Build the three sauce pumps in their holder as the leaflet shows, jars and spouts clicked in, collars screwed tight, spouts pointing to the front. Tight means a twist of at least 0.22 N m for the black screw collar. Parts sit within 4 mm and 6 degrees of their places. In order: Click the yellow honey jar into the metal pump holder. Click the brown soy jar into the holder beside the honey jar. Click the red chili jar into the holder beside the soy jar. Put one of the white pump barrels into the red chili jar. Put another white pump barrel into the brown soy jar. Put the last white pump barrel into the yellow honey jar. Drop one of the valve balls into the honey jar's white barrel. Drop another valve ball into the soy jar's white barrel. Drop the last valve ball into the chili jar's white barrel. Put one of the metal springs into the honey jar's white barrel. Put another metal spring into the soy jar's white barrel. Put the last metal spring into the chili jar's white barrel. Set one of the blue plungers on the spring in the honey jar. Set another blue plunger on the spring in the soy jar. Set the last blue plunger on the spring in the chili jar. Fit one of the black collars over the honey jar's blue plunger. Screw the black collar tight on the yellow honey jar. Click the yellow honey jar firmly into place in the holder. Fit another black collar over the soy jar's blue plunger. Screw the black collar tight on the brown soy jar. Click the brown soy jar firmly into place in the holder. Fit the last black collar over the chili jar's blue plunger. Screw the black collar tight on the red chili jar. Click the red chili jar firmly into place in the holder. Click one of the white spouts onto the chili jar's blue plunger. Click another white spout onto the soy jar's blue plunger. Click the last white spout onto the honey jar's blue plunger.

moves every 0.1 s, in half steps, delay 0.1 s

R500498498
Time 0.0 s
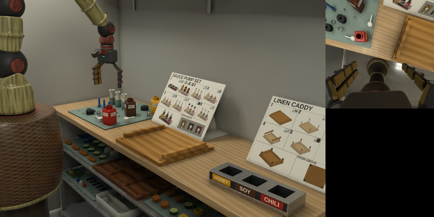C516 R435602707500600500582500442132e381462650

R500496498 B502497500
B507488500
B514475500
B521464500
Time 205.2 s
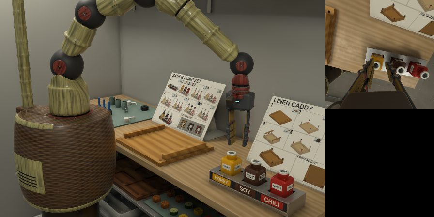C516 R568622582501600500583499445036e484490599

R441500598502504500500
R443498598
R443498598502502502500
R441500600502504502500
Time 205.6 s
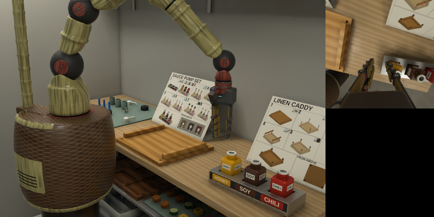C516 R556623603501600500582499443036e477484610

R443500600
R443500598
R443500598502502500500
R441502598502504502500
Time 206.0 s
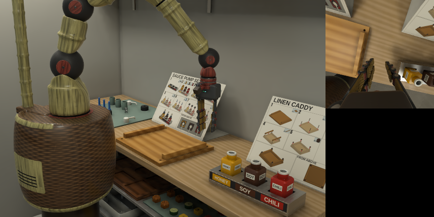C516 R544624624502600500581499441036e470479619

R441502598502504502500
R443502598502504500500
R443504600
R443504600502502500500
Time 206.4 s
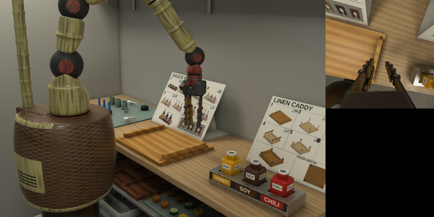C516 R532625645501600500579499439036e464477629

R443504598502504502500
R443502598
R443502600502502500500
R443502600502502500500
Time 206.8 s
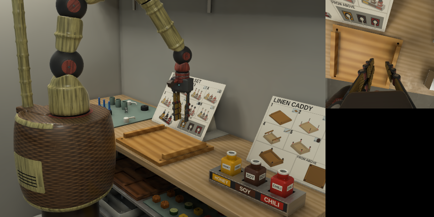C516 R520626666501600499578499437036e459476639

R443504600502504500500
R443504598502504502500
R443504598
R443504600502502502500
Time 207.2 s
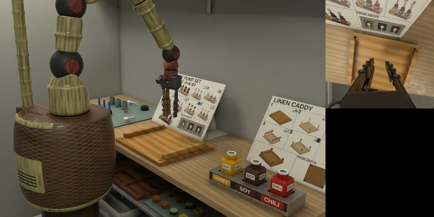C516 R508628688501600499576499435036e454477649

R445504600502504500500
R445502600
R443504600502502500500
R445504600502504502500
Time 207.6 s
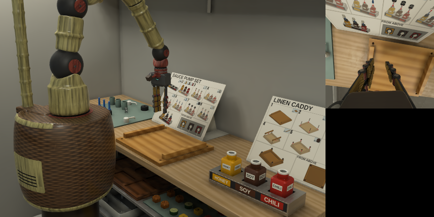C516 R496629709501600499575498434036e450479661

R445502600
R447502600504504502500
R445504600
R445504598502502500500
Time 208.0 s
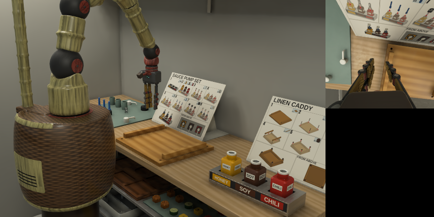C516 R484631730500600499573499432036e445483672

R445504598502502500500
R447504600502504500500
R447504598
R447502598502504502500
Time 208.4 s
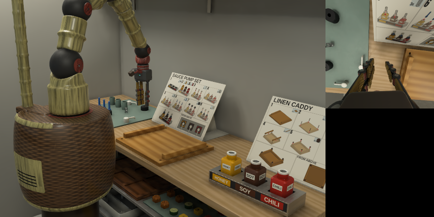C516 R473632752501600499571498430036e440489684

R445502596
R447502596504502500500
R445504596504502500500
R445504598502504500500
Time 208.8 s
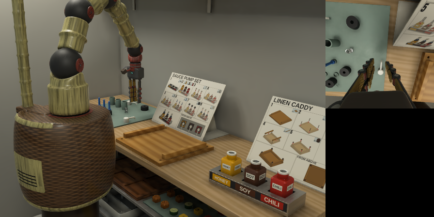C516 R461634773501600499570499428036e434497695

R445504598502504500500
R447504596
R450512589502502502500
R456522577502504502500
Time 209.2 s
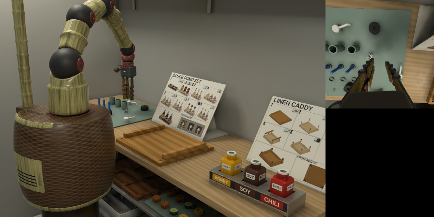C516 R449636794500600499568499427036e429509707

R475538544
R491544513
R500528496
R502504494
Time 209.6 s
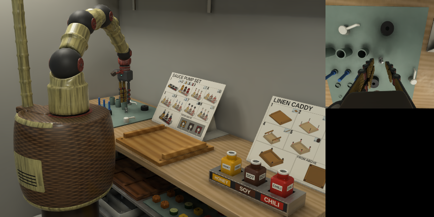C516 R446644800500600499567499426036e427518712

R502494496
hold
hold
hold
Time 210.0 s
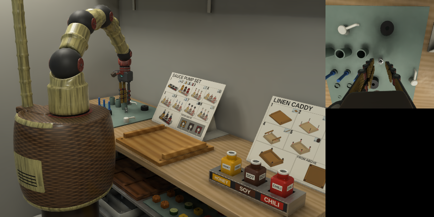C516 R446644800500600500567500426036e428518712

R502496496
R504496494
hold
hold
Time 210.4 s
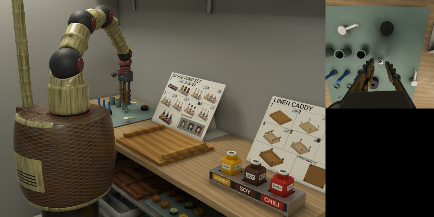C516 R446644800500600500567500426036e428518712

hold
R498516494
R499536492
R499540492
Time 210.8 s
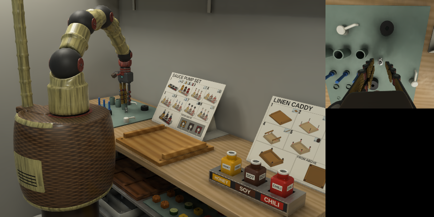C516 R446648799500600499567500426036e428520713

R500526498
R500510498
hold
hold
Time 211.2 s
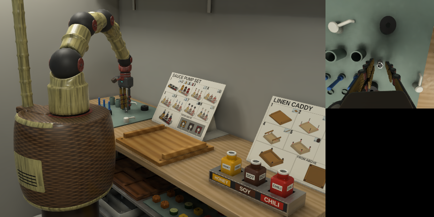C516 R446652799500600499567500426036e428523714

hold
hold
R500496496500500500477
R500496496
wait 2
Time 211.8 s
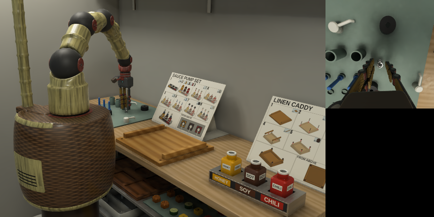C516 R446652799500600499567500426036e428523714

hold
hold
hold
hold
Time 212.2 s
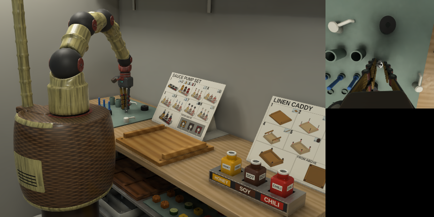C516 R446652799500600499567500426018e428523714

hold
R500496498502500500494
R505484492
R509460483
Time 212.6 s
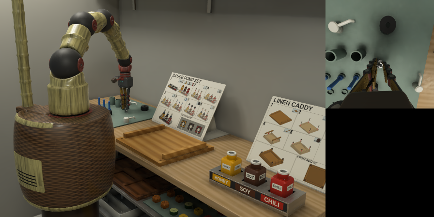C516 R446652799500600500567500426017e428522713

R521450461
R539458431500502500500
R553474408
R557478402498504500500
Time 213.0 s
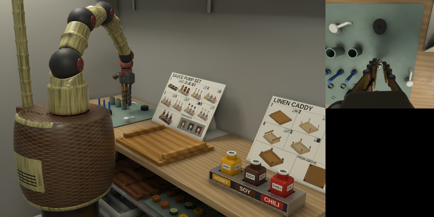C516 R452644789500600501567501425017e432509705

R557480402
R555482404498502500500
R555482404498502500500
R555480402498504500500
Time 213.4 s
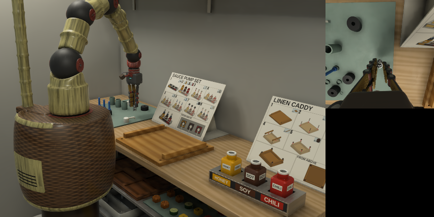C516 R464641769500600501565501424017e438499694

R555480402
R555480402498502500500
R557480402498502500500
R557480402498504500500
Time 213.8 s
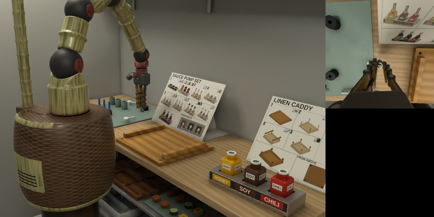C516 R476637748500600501564501423017e443490682

R557482402
R555484402498502498500
R555484404498504498500
R555484402
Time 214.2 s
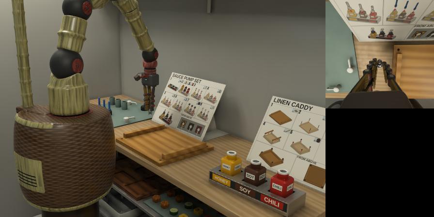C516 R488634728500600501562501421017e448484670

R557486402498502500500
R557486402498502500500
R557486404498504500500
R557484404
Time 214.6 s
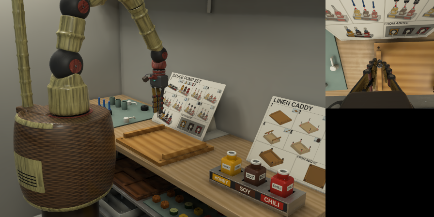C516 R499632708500600501560501420017e453481659

R557484404498502498500
R557484402498504498500
R557486402
R557486404498502500500
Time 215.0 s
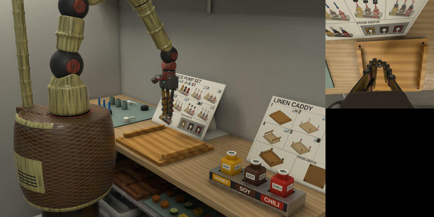C516 R512629687500600501558501419017e458478648

R555486404498502500500
R557484404498504498500
R557484404498504498500
R555486404
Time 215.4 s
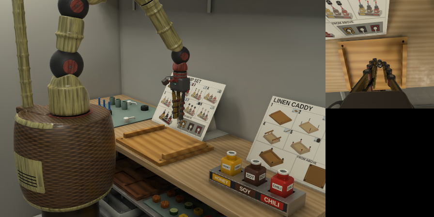C516 R524627667500600501556501417017e462477638

R555486404498502500500
R555486404498504500500
R557484404
R555486406498502498500
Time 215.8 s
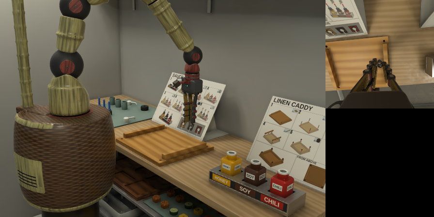C516 R535625646499600501555501416017e468478628

R557484406498504498500
R555484404
R555484404
R555484404498502498500
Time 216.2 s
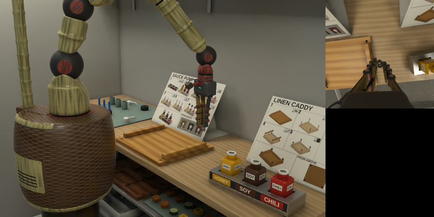C516 R548622626500600501553501415017e473480619

R555486404498504498500
R555484404498504500500
R555486404498504500500
R555486404
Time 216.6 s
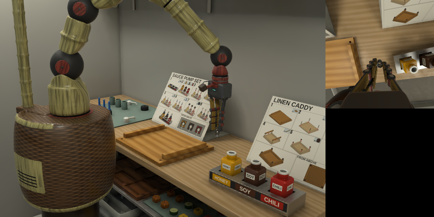C516 R560620606499600501551501414017e480485609

R555486404498502498500
R555484404498504498500
R553484406
R553484406498502498500
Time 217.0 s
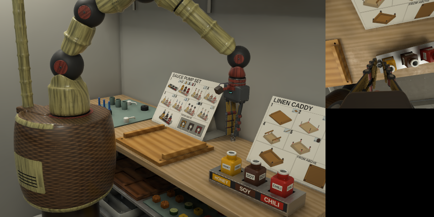C516 R572617585499600501549501413017e486491600

R553486406498502498500
R553486404498504498500
R553486404498504498500
R553484404
